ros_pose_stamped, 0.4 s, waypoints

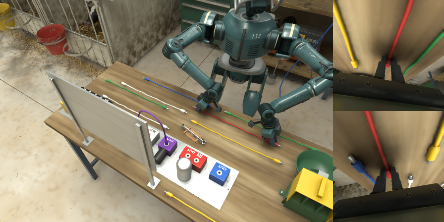R 398 -140 835, -8 -42 -91, 98 -18 0, 14. L 480 286 835, 7 42 -91, -98 18 0, 14. Base. Camera 1280 117 1889, -57 -30 -76, -40 91 -6
right_pose: {position: {x: 0.3979, y: -0.1399, z: 0.8351}, orientation: {x: 0.751, y: 0.624, z: -0.166, w: 0.139}}
right_gripper: {position: 0.0143}
left_pose: {position: {x: 0.4800, y: 0.2864, z: 0.8351}, orientation: {x: -0.624, y: 0.750, z: 0.140, w: 0.166}}
left_gripper: {position: 0.0144}
base: {forward: 0.0000, left: 0.0000, turn_left: 0.000}

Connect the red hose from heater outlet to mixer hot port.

right_pose: {position: {x: 0.3992, y: -0.1411, z: 0.8402}, orientation: {x: 0.755, y: 0.623, z: -0.147, w: 0.139}}
right_gripper: {position: 0.0000}
left_pose: {position: {x: 0.4796, y: 0.2858, z: 0.8403}, orientation: {x: -0.628, y: 0.751, z: 0.124, w: 0.161}}
left_gripper: {position: 0.0000}
base: {forward: 0.0001, left: 0.0006, turn_left: 0.001}
